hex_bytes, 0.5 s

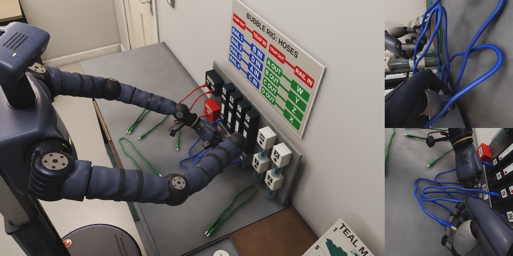R 106 1081 838, -13 96 -27, -9 26 96, 0, tips 18 36 106, 19 56 108, 6 45 62, -10 43 56, -22 41 51. L 116 1117 1028, 66 68 31, -43 1 90, 0, tips 17 -37 125, 16 -57 126, 7 -45 63, -10 -43 56, -22 -41 51. Base. Camera 1157, 0 71 71, 100 0 0

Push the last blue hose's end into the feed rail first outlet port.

800800800800800800FEB8008008008008008008008008008008008008008008007F08067F4800800800FFF800800800800800800800800800800800800800800800800800800
